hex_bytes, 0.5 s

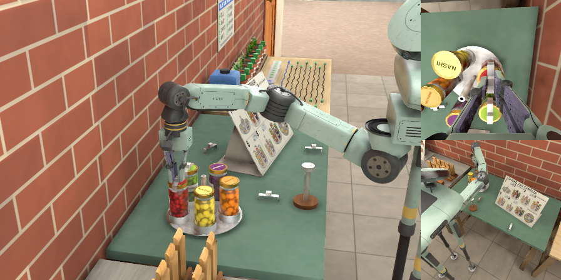R -104 690 1316, 0 100 0, -96 0 27, 13. Base. Camera 848, 0 40 92, 100 1 0

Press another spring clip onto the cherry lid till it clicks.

7FE7FC81B800800800C80800800800
